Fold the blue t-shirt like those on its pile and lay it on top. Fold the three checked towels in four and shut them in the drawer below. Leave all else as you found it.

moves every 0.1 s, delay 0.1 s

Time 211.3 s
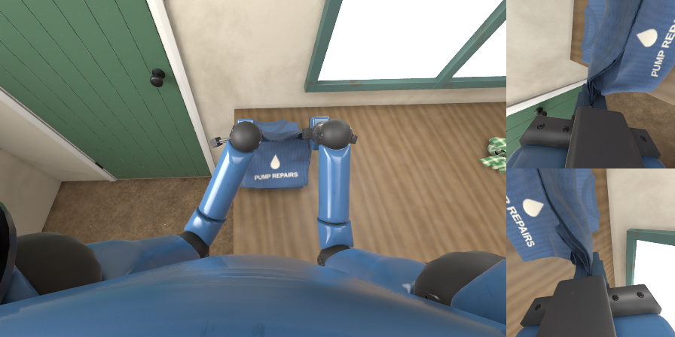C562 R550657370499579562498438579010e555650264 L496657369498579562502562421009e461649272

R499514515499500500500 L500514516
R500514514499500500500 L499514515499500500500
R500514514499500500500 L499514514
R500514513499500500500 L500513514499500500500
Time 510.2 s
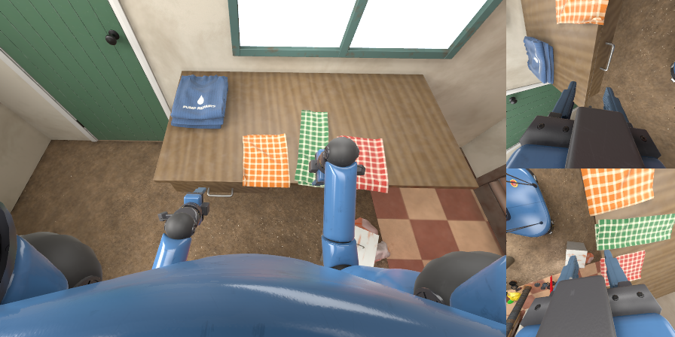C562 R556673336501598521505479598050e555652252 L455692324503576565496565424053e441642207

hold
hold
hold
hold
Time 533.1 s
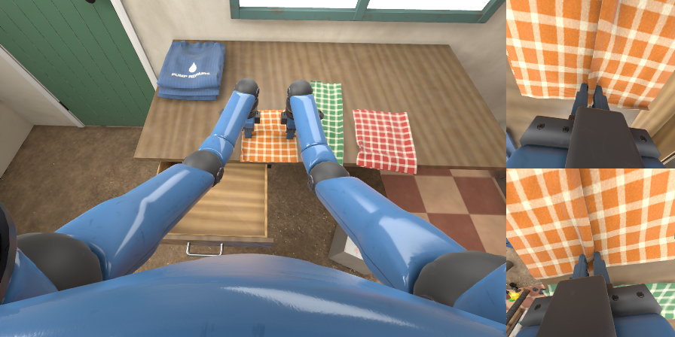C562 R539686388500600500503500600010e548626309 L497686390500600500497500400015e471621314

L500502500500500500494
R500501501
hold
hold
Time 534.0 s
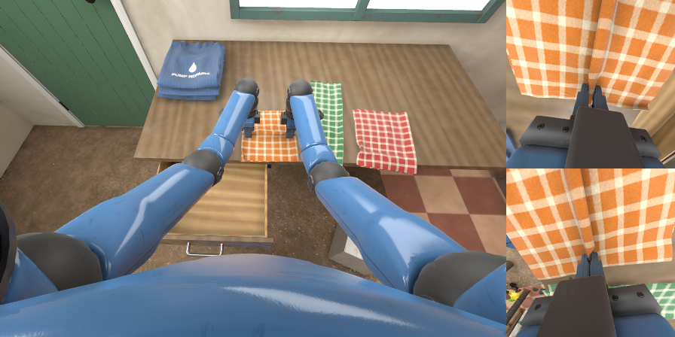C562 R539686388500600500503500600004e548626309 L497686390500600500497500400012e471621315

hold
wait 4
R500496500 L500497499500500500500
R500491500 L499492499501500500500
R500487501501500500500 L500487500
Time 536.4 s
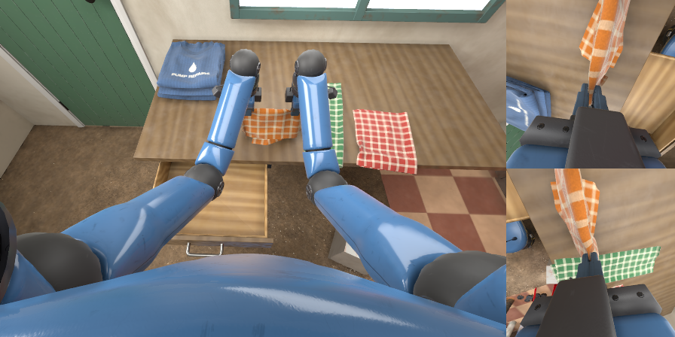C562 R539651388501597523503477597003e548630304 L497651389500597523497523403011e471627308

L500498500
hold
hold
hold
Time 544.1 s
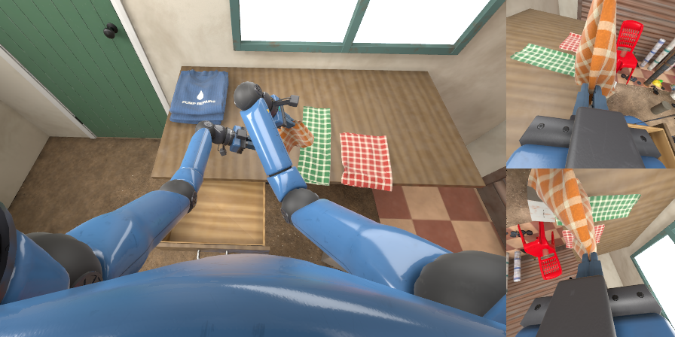C562 R535652374563574522488482598003e531634293 L513686375593537497497500400012e452636302

hold
hold
hold
hold
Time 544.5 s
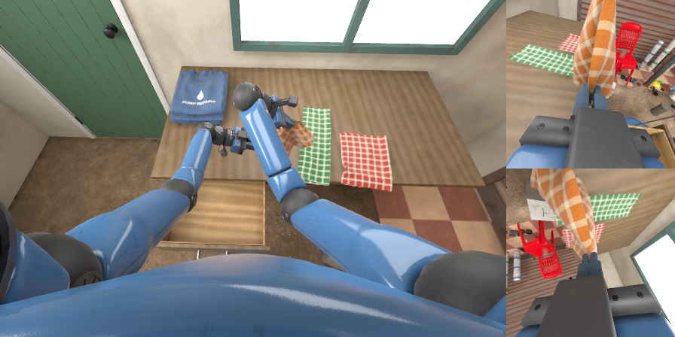C562 R535652374563574522488482598003e531634294 L513686375593537497497500400012e452636302

hold
hold
hold
hold
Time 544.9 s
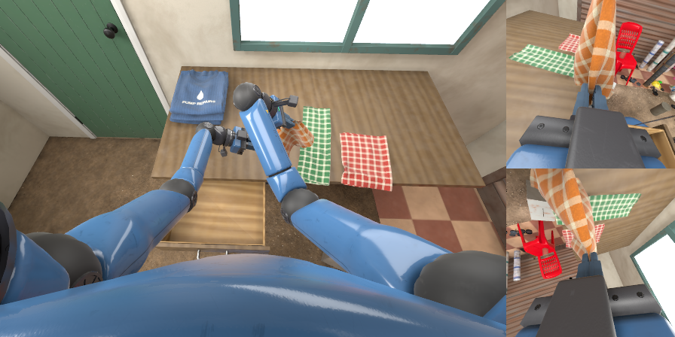C562 R535652374563574522488481598003e531634294 L513686375593537497497500400012e452636302

hold
hold
hold
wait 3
R500500499500498501500 L500500498500498500500
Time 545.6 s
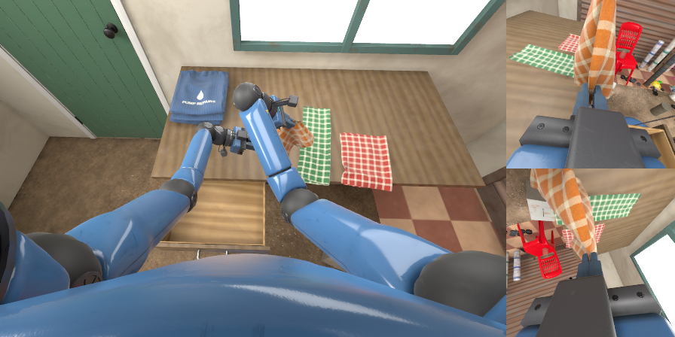C562 R535652374563574522488481598003e531634294 L513686375593537497497500400012e452636302

R499500499500496501500 L500501495500495501500
R499500499501496502500 L500501493500493501500
R499500499501496502500 L500500493500492501500
R499501499501495502500 L500501492500492501500
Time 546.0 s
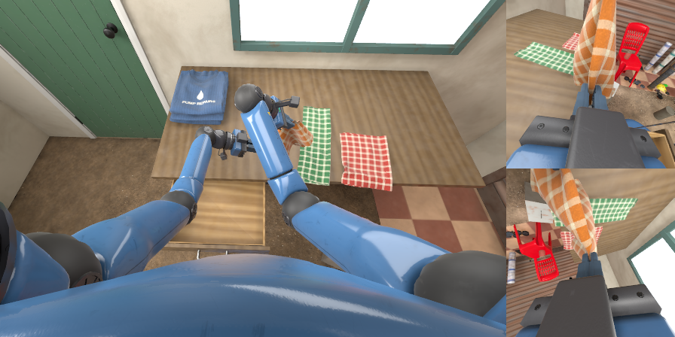C562 R535652374560576526483480597003e532636292 L513687373592539506507500400011e452642292

R499501499501494503500 L500501492500491501500
R499501499500494503500 L500501492500490501500
R499501499500493503500 L500502492500490501500
R498501499501493503500 L500502491500489501500
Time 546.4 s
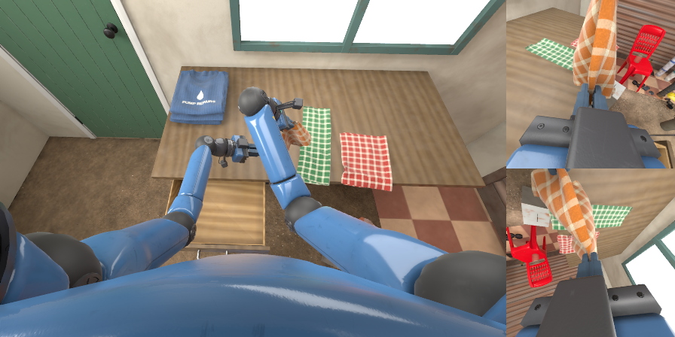C562 R534653374554578532475479594003e534638289 L513687369589540519521500402011e452647280

R498501499501493503500 L500501490499489502500
R498501498501493503500 L500501490499488502500
R497501498501492504500 L500502490500487502500
R497501498501492504500 L499502489500487501500
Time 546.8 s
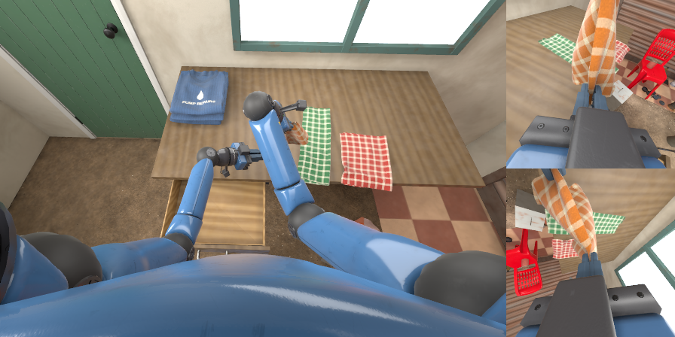C562 R533654373545580539465476591003e537641285 L513688365583543535539500408011e451651266

R496501498501492504500 L500502489499487501500
R495502498501491504500 L500503489499487502500
R494502498501491504500 L500503488499487502500
R493501497501491504500 L499502488499486502500
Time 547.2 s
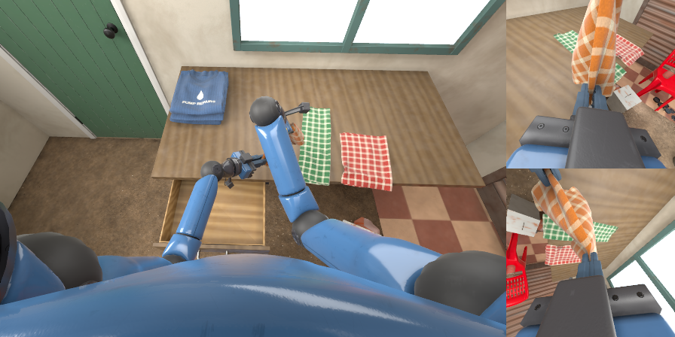C562 R531655373535582545455472585003e539643281 L513689360573546550557500418011e449653254

R493501497501491504500 L499502488499486502500
R493501497501491504500 L500502488498486501500
R492501496501492504500 L500503488498486501500
R492501496501492504500 L500503488498486501500
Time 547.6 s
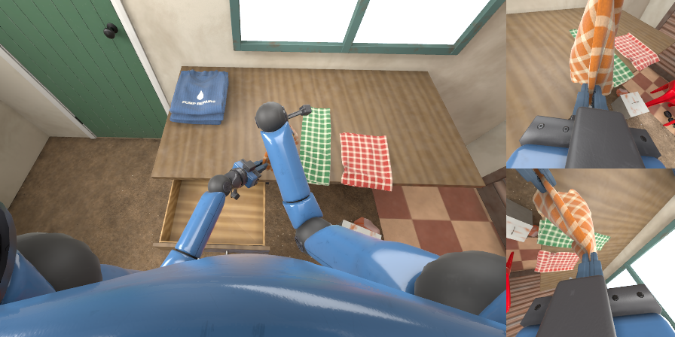C562 R527655371524583550446468578003e541645278 L513690355560548564573500432011e446653245

R492502495501491504500 L499503488498486502500
R492501495501491504500 L499502489498487502500
R491501495501492504500 L500502489498487501500
R491501495501492504500 L500503490498487501500
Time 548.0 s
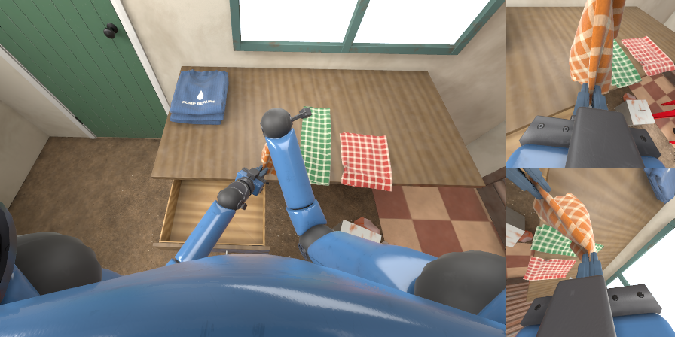C562 R524656369512584553439464570003e543647274 L513691350545551573585500448010e442652241

R492501495501492504500 L499503490498487501500
R492501494501492504500 L499502490498487501500
R492501494501493504500 L499502490498488501500
R492500494501493504500 L499503491498489500500
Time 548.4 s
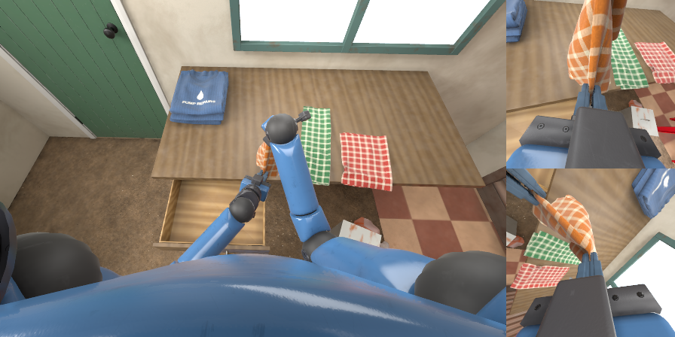C562 R520657366501583555433459562003e545648270 L512691346530553579594500465009e441652241

R492500494501493503500 L499503492498489500500
R492500494501494503500 L499502492498489501495
R493501494500494503500 L499502492498490501500
R494501494500495503500 L499503493498491500500
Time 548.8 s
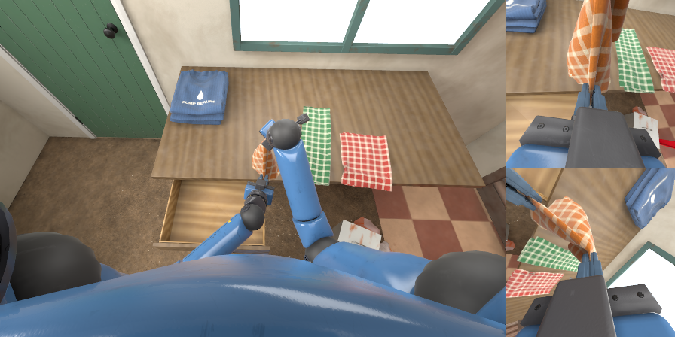C562 R517658364492583556429456555003e547649267 L512692342517555582598500480003e441652243

R494500495501495502500 L500502494498492500500
R494500495501495502500 L500502494499493501500
R495501495500496502500 L500502495499494501500
L500501497
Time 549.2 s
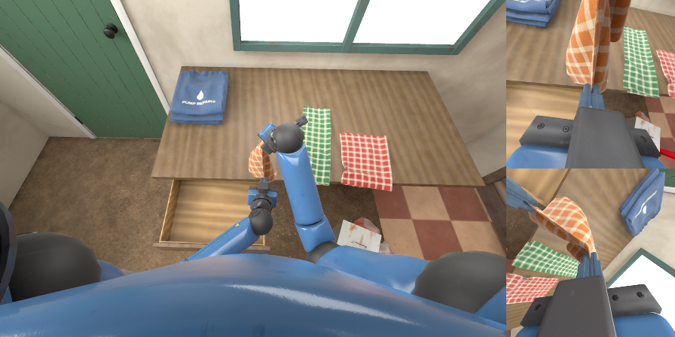C562 R514658362485582555427453550003e548650264 L512693340507557582600500491003e443653245

R499499499
hold
hold
hold
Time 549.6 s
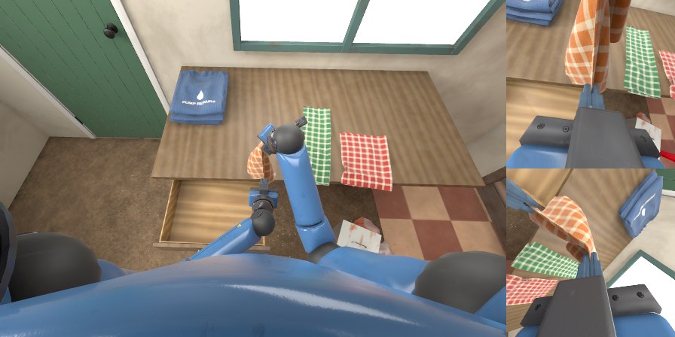C562 R514658361485582555427453550003e548650264 L512693340507557582600501491003e443653246

hold
hold
hold
hold
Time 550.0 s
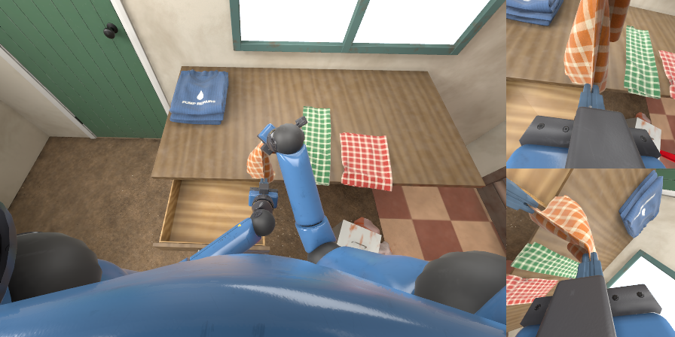C562 R514658361485582555427453550003e548650264 L512693340507557582600501491003e443653246

hold
hold
hold
hold
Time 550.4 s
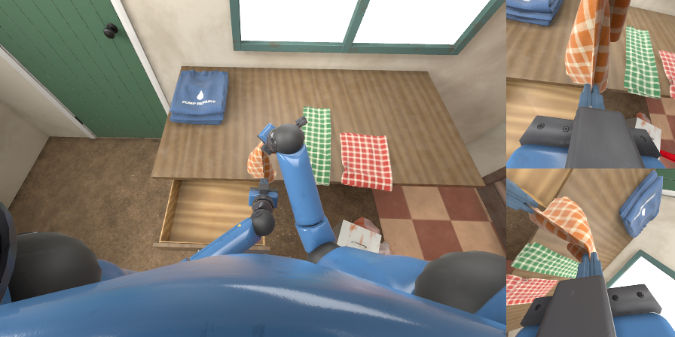C562 R514658361485582555427453550003e548650264 L512693340507557582600500491003e443653246

hold
hold
hold
R500500500500500500510
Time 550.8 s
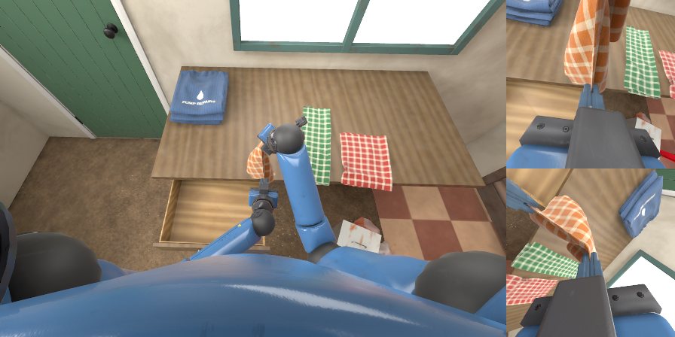C562 R514658361485582555427453550003e548650264 L512693340507557582600501491003e443653246

R500500500500500500504
R500499500500500500508
hold
hold
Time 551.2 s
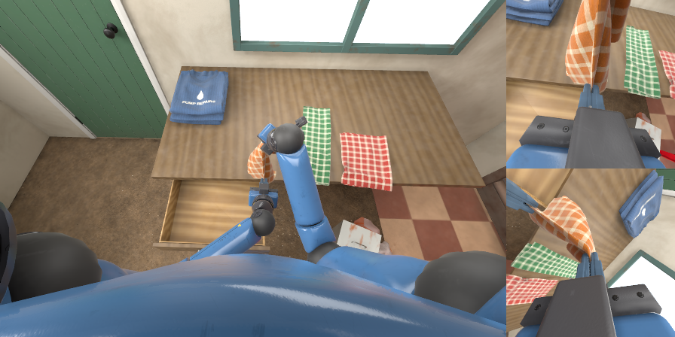C562 R514658361485582555427453550005e548650265 L512693340507557582600501491003e443653246

hold
R500500500500500501507 L500499500500499500500
hold
R500500499500500500507
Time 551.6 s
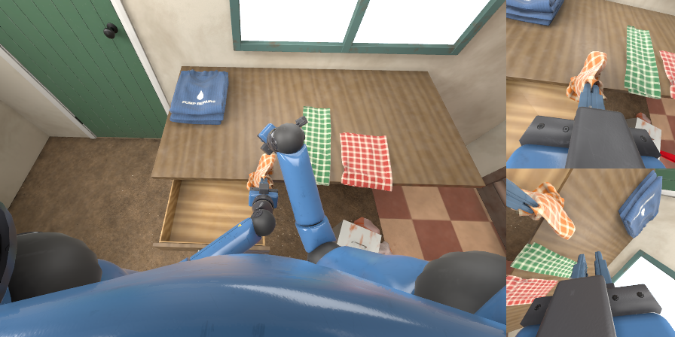C562 R514658362485582555427453550018e548650265 L512693340506557582600500492003e443653246

hold
R500500500500500500508
hold
R500500500500500500509
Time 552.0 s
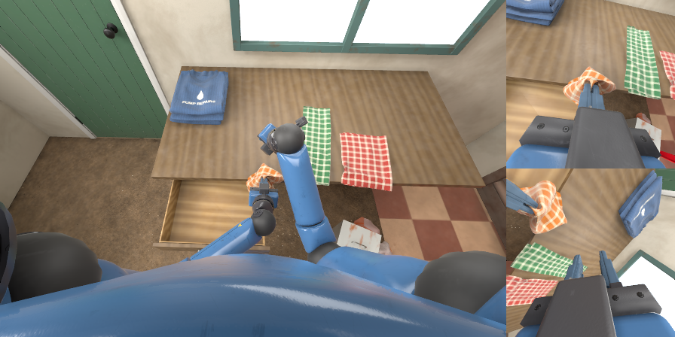C562 R514658361485582555427453550033e548650264 L512693340506557582600501492003e443653246

hold
R500499500500500500505
hold
R501499499
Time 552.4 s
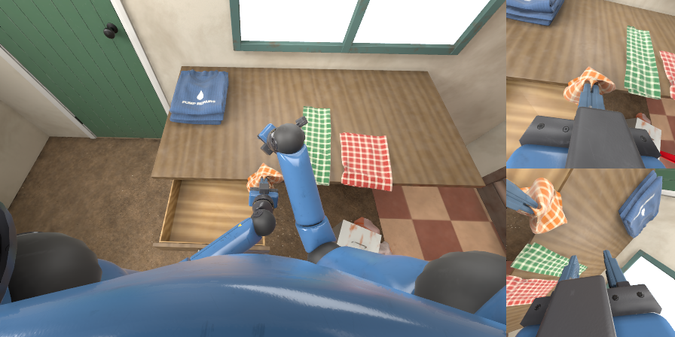C562 R514658362485582555427453550047e548650265 L512693340506557582600501492003e443653246

R502498498
R504495496500500500504
R506493495
R508492494 L499500500499499500500
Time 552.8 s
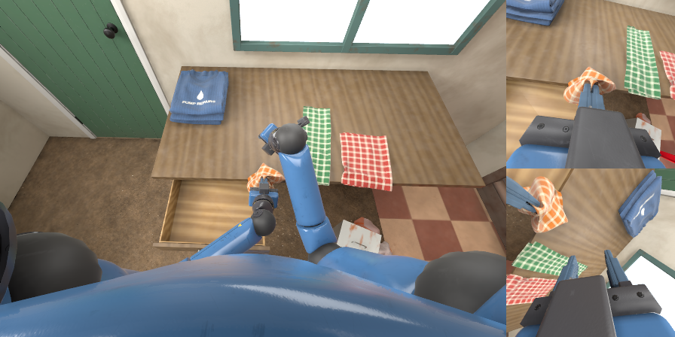C562 R516656360485582555427453550051e548650264 L512693340506557582600501492003e443653246

R510490493 L498499501
R512490492500500500504 L497496503498498500500
R513492493 L495494505497497500500
R513493494 L493492507497497500500
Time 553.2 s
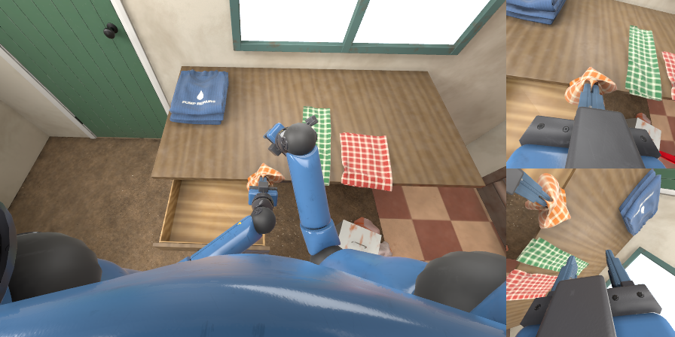C562 R521652357484582555427453549055e550651262 L511691341504559580600500495003e444653246

R514495497500502502500 L491490509497497500500
R515498499499505505500 L490487511497497500500
R518501500499508509500 L488486513497497500500
R521502502499510511503 L488484515498497500500
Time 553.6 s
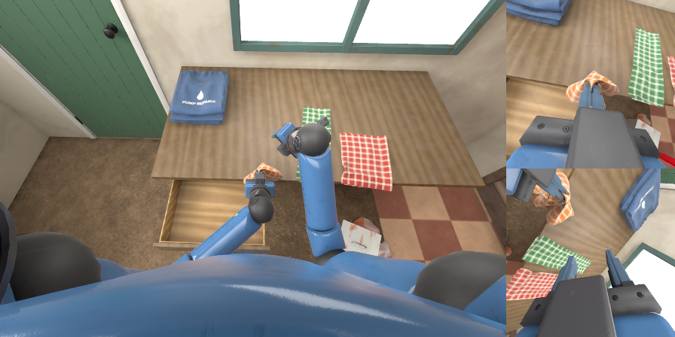C562 R527651356482581556435448555055e552651260 L506686346501563578600500499003e446653247

R524503504499511512500 L488483516498497500500
R526504505499511512500 L488483516497497500500
R519504504499508508500 L491487511498497500500
hold
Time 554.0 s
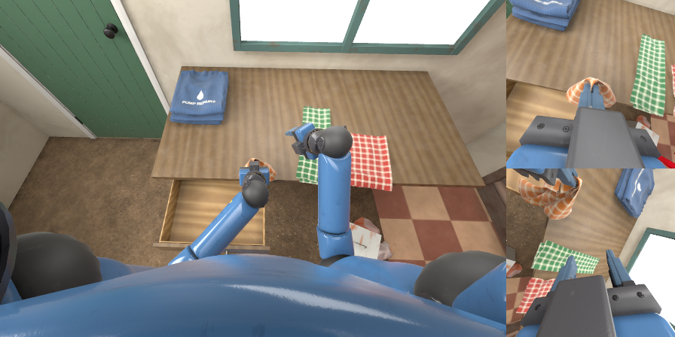C562 R537653358477579557453440564058e554652258 L501680352498566575600500503003e449653250

L499499501
R499499499500500500500
hold
hold
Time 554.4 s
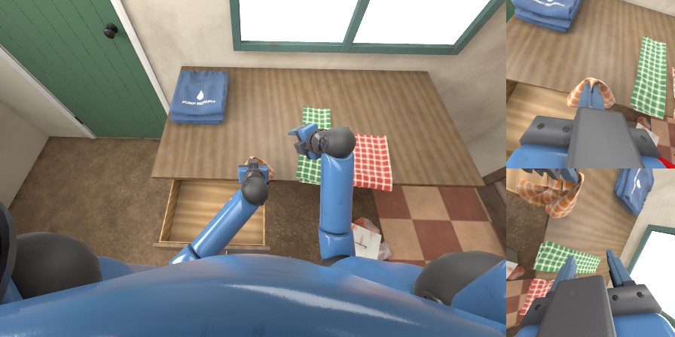C562 R538653358477579557453439564058e555652258 L501679352497566575600500504003e449653250

hold
hold
R512503503499505505500 L494492507499499500500
R524505506499509510500 L489484514497498500500
